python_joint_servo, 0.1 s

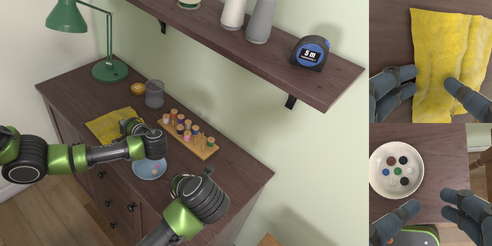R joints 3 5 117 45 -106 90, 532 -161 122, 36 5 -93, 15 -99 1, 22, tips 0 -20 145, 12 19 147, -12 19 147. L joints -23 17 76 -74 -113 -87, 530 218 33, -2 57 -82, 0 82 57, 30, tips 0 24 145, 12 -23 146, -12 -23 147. Torso joints 606. Camera 229 -405 823, 48 51 -72, 78 -62 8
right.servo_j([0.053, 0.095, 2.051, 0.782, -1.843, 1.574])
right.gripper.move(0.022)
right.move_thumb(0.000, -0.020, 0.145)
right.move_index(0.012, 0.019, 0.147)
right.move_middle(-0.012, 0.019, 0.147)
left.servo_j([-0.394, 0.293, 1.327, -1.296, -1.973, -1.520])
left.gripper.move(0.030)
left.move_thumb(0.000, 0.024, 0.145)
left.move_index(0.012, -0.023, 0.146)
left.move_middle(-0.012, -0.023, 0.147)
torso.move(0.606)

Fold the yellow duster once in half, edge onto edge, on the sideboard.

right.gripper.move(0.023)
right.move_middle(-0.012, 0.020, 0.147)
left.servo_j([-0.372, 0.271, 1.445, -1.150, -1.971, -1.538])
left.move_middle(-0.012, -0.023, 0.146)
